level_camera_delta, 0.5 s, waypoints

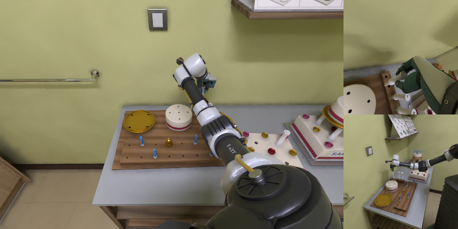R 161 515 710, 3 100 2, 70 -3 72, 8, tips 14 32 124, 24 58 126, 6 53 124, -10 41 57, -21 40 52. Base. Head -41 44. Camera 717, 0 70 72, 100 0 0

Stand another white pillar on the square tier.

R500500499500500500492t503516495i498488495m500494497r499502498l500501499 B499497494 E500500
